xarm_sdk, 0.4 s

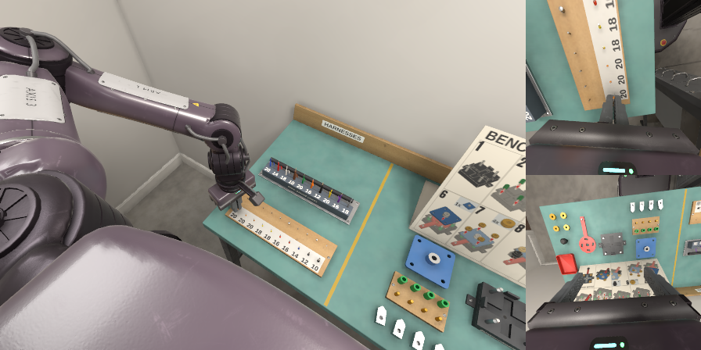R 482 -352 322, 0 0 -100, 0 100 0, 110. L 343 293 27, 0 0 -100, -97 24 0, 3. Base. Head 35 54. Camera 115 42 642, 47 33 -81, 57 -82 0
right.set_servo_cartesian([482.4, -352.2, 322.0, 180.0, -0.1, -180.0])
right.set_gripper_position(850)
left.set_servo_cartesian([343.5, 293.4, 26.8, 180.0, -0.1, -104.2])
left.set_gripper_position(20)
base.move(0.0, 0.0, 0.0)
head.move(34.9, 54.4)

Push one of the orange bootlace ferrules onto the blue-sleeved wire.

right.set_servo_cartesian([481.5, -352.0, 322.4, 179.9, -0.1, -180.0])
left.set_servo_cartesian([371.9, 293.5, 96.6, 180.1, -0.1, -104.1])
left.set_gripper_position(1)
base.move(0.1, 0.0, 0.0)
head.move(34.8, 54.4)
